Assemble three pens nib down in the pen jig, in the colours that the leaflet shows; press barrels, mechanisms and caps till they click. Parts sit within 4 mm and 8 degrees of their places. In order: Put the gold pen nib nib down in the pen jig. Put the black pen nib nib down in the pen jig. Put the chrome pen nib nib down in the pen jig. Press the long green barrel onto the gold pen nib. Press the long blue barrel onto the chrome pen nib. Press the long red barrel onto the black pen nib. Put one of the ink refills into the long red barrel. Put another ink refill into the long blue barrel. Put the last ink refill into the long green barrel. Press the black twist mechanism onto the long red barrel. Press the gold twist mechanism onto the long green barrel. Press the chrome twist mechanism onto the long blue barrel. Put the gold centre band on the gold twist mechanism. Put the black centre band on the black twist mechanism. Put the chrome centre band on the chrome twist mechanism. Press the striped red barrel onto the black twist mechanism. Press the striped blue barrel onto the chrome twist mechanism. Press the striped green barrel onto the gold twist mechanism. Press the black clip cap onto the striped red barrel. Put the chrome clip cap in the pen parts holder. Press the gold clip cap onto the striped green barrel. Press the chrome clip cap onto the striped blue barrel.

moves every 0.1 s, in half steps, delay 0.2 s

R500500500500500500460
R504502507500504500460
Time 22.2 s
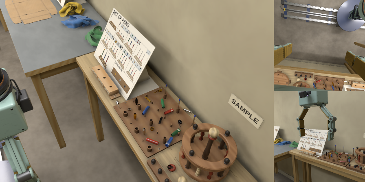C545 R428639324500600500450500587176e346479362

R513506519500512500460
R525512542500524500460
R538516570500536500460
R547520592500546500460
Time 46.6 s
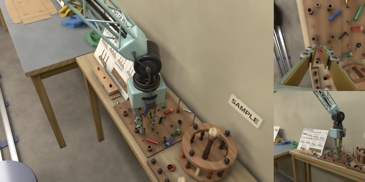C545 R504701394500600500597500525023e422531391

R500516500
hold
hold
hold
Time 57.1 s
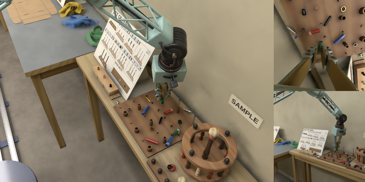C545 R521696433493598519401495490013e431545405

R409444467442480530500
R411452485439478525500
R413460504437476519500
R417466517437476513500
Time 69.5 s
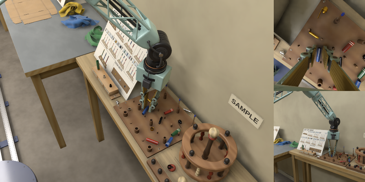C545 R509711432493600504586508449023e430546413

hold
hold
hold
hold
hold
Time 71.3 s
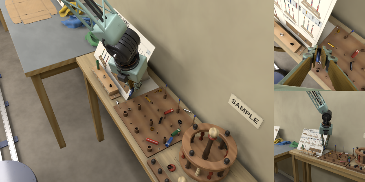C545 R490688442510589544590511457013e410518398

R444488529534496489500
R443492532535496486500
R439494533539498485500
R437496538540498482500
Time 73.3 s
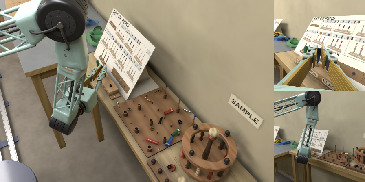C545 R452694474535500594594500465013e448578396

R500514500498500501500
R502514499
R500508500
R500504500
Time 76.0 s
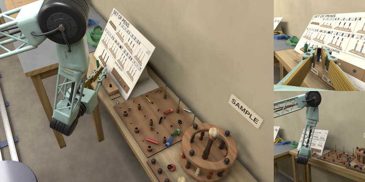C545 R453697474535501594594500465013e449581397

R500502500500500500509
hold
hold
hold
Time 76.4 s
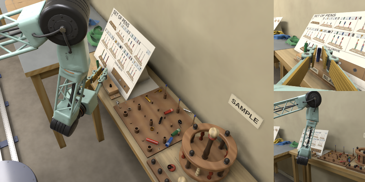C545 R453698474535501594594500465023e449582397

hold
R497498492
R494494483499498498500
R497488467498490488500
R504486456493478473496
R516488446491466459500
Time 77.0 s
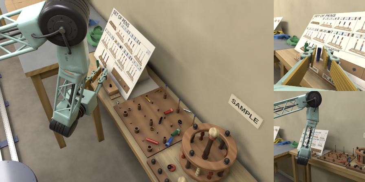C545 R452697472534501594594498466022e449580392

R523490444489458447500
R531492441489454442500
R533492441489454441500
R535496442491456440500
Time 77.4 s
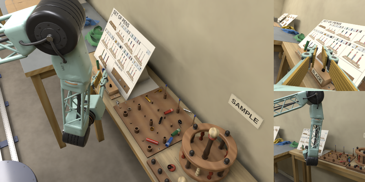C545 R455694461510500599593466490018e447576375

R536498444492458439500
R537500448494458439500
R537498448496458438500
R540500449499458439500
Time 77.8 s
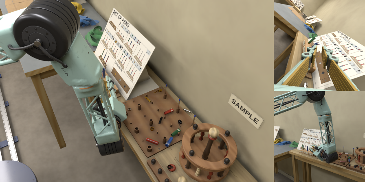C545 R463693448479508597568429521018e446574370

R540500449501456441500
R541502451501454441500
R539502453501454441500
R539502453504452442500
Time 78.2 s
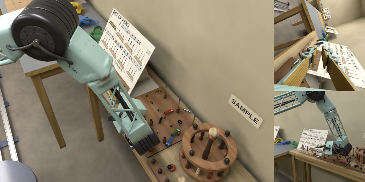C545 R471693436455524586521409536018e446574371

R541504453504450444500
R541506453504450444500
R539506453505448446500
R539506453503446446500
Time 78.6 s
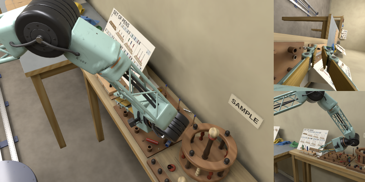C545 R480694425442544568469410531018e446573375

R540506455504444448500
R540504455503444451500
R542508454501442451500
R539510458499440452500
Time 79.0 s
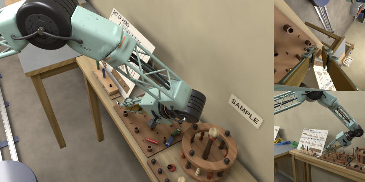C545 R488695414440564547430429507018e445569380

R539508458499438452500
R539508458498436454500
R539510458496436457500
R537510460492436458500
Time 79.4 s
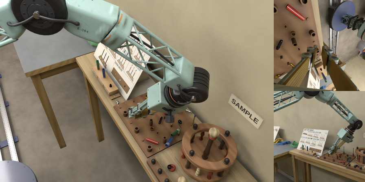C545 R497697404449582525415456471018e441561386

R535512461491436459500
R534512463489434461500
R531512467486436465500
R527512472485442469500
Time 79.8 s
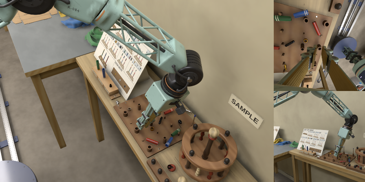C545 R505699395467594503428477435018e435550391

R520510479487452473500
R513508487489466480500
R505504496494480487500
R500504500496490495500
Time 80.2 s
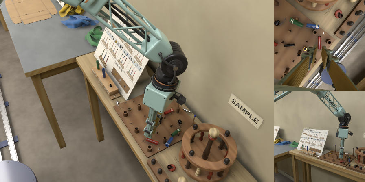C545 R511702389488598487454483413018e430542395

hold
R498500501
hold
R500502500
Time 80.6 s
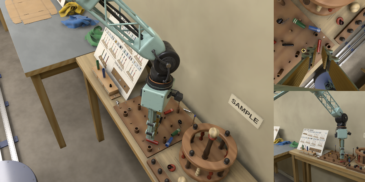C545 R511703388493599484459483410018e429541396

R500516500
R499530498
R499536496500502500500
R497532497
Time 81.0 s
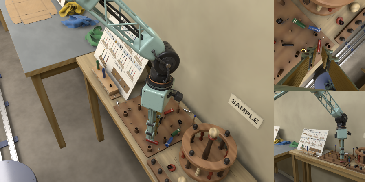C545 R511704388493598484459483410018e430542396

R497524499
R500516500
hold
hold
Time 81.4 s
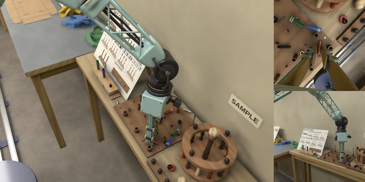C545 R511711388492598484459483411018e432546396

R500500500500500500482
hold
hold
hold
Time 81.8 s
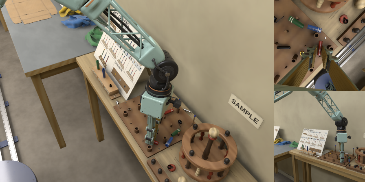C545 R511711388492598484459483411014e432546396

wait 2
R500492500
R500480500
R500460500
R498448501501504502500
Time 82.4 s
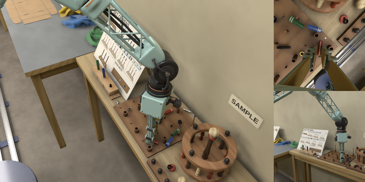C545 R511710388492598484459483411013e432544396

R491450509506524511500
R484460522512548523500
R477472531513562534500
R474476536515566537500
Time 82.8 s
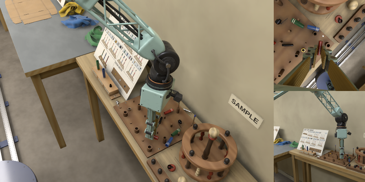C545 R509700389488598488449483416013e430542394

R471482539513566540500
R471482539511566540500
R470486542510566543500
R468488544509566546500
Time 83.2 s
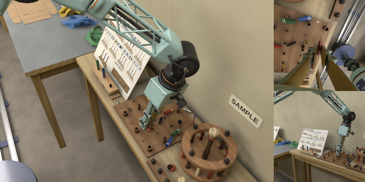C545 R504694397463593507421472446013e437553389

R468490544508564548500
R466492543508564550500
R466492545506564551500
R468492544504562551500
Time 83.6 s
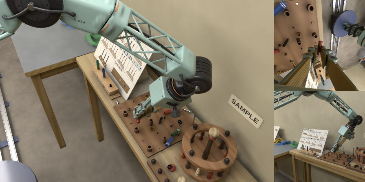C545 R497691406446578531416448485013e443565382

R467494547503560554500
R467496547504558556500
R466496545504558556500
R466496545502558558500
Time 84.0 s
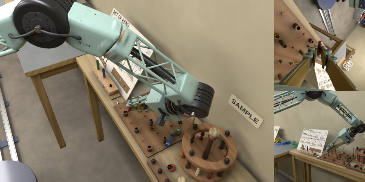C545 R490689416441558556440422518013e445572375

R467498547502556558500
R469500546502552558500
R467502547503550560500
R466502545501550561500
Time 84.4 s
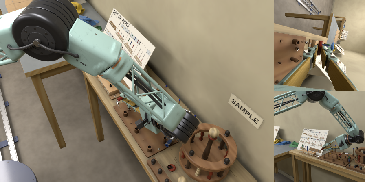C545 R483689426449534579487406532013e446574368

R468504544504550562500
R468506544504548562500
R469508546506546561500
R466508545506544561500
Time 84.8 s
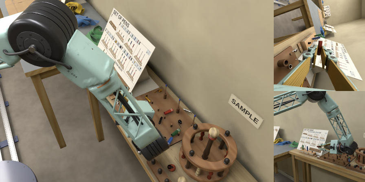C545 R477689436471514595540412525013e445574364

R468510544508544561500
R468514544509544560500
R468516544511544559500
R468518544513542559500
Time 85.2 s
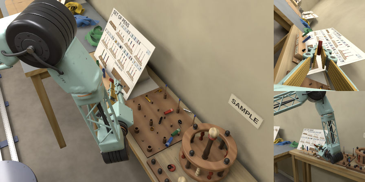C545 R470691445501502600579438500013e445574365

R472522541517542558500
R474526536518542553500
R478526530516538543500
R482524523513530534500
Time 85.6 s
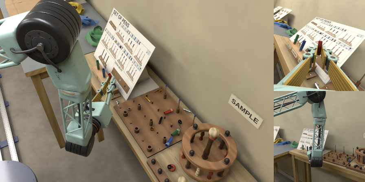C545 R464695454533499594592478467013e448579375

R492522513508518518500
R497516505
R498512501
R500504500
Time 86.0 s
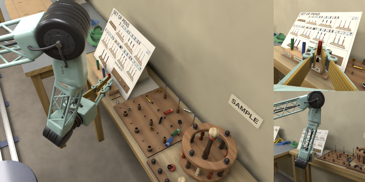C545 R461699458551501586586499449013e451586385

hold
hold
R499506498499500503500
R499514498
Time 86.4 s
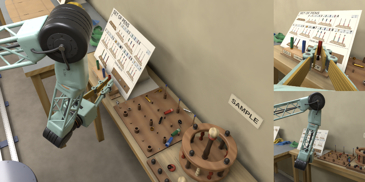C545 R461701458551500586586499449013e451587385

R500514500
R501508502
R500504500
hold
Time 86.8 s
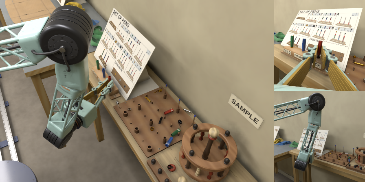C545 R461703458551501586586500449013e451589385

hold
hold
R500502500
R500506500
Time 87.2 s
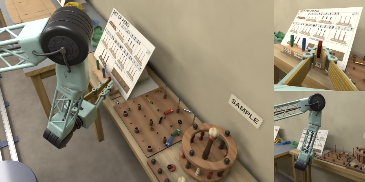C545 R461703458551501586586500449013e451589385

R500508500
R501510502
R500510500
R500512500
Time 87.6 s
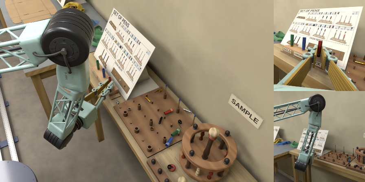C545 R461704458551500586586500449013e452590385

hold
hold
hold
R500506500
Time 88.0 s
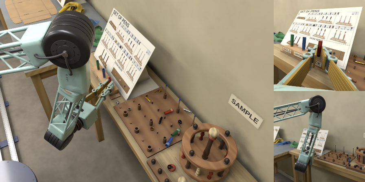C545 R461704458551499586586500449013e452592385

R500500500
R500496500
R500492500
R500492500
hold
